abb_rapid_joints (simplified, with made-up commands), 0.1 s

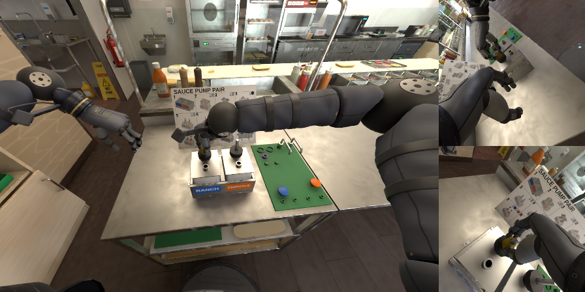R joints 105 16 -100 108 64 -63 73, 491 79 187, 3 3 -100, 87 49 4, 16, tips 15 33 124, 24 63 125, 7 65 125, -10 43 56, -22 42 51. L joints 98 76 -85 102 126 -82 -57, 441 322 232, -1 0 -100, -10 100 0, 44, tips 15 -17 124, 23 -76 126, 6 -77 125, -10 -40 66, -21 -39 59. Torso joints 649. Base. Camera 132 5 563, 71 4 -71, 6 -100 0
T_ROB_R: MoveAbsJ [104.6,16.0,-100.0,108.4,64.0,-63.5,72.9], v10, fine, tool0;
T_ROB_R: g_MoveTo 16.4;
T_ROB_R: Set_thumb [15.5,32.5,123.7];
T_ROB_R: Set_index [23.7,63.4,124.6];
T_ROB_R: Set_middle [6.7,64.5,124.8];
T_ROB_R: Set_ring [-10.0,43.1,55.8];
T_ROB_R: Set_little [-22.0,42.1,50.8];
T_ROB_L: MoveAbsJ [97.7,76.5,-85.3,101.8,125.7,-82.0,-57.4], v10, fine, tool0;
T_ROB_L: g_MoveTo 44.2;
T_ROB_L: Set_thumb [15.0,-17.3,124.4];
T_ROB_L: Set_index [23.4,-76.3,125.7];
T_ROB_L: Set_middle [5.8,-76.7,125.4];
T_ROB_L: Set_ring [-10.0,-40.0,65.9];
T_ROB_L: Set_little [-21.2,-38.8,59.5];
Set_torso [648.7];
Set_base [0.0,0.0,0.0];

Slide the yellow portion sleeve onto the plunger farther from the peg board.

T_ROB_R: MoveAbsJ [104.6,16.0,-99.9,108.3,64.1,-63.5,72.8], v10, fine, tool0;
T_ROB_R: g_MoveTo 19.6;
T_ROB_R: Set_thumb [15.5,30.0,123.8];
T_ROB_R: Set_index [23.6,65.9,124.6];
T_ROB_R: Set_middle [6.7,67.1,124.9];
T_ROB_R: Set_ring [-10.3,42.5,56.1];
T_ROB_R: Set_little [-21.6,42.1,50.7];
T_ROB_L: g_MoveTo 44.1;
T_ROB_L: Set_thumb [15.0,-16.7,124.4];
T_ROB_L: Set_index [23.4,-76.4,125.7];
T_ROB_L: Set_middle [5.8,-76.5,125.4];
T_ROB_L: Set_ring [-10.1,-40.2,65.5];
T_ROB_L: Set_little [-21.5,-39.5,58.7];
